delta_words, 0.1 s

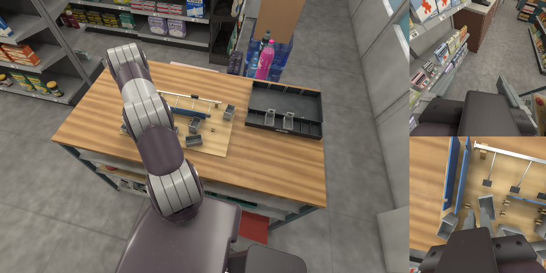R -272 755 636, -4 97 25, 99 0 16, 14. L -489 528 -365, -87 50 4, 5 0 100, 94. Base. Head -75 58. Camera 1711, 0 85 53, 100 0 0

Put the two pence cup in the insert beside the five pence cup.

R right 1 down 8 away 1 L right 0 B500500500
